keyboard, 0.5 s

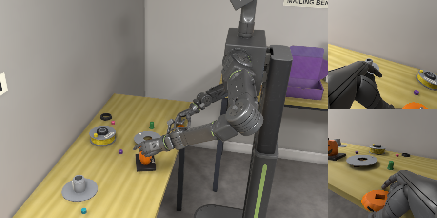R 113 991 1693, -16 80 -58, -99 -10 13, 38, tips 13 5 105, 13 74 106, 5 36 62, -8 33 56, -18 32 50. L -64 839 1270, -28 64 71, 93 0 37, 50, tips 13 3 105, 13 -82 105, 5 -37 62, -8 -34 55, -18 -32 50. Base. Camera 1000, 1 46 89, 100 -2 0

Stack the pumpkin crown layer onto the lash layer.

R> a3 f6 i10 q5 j11 x1
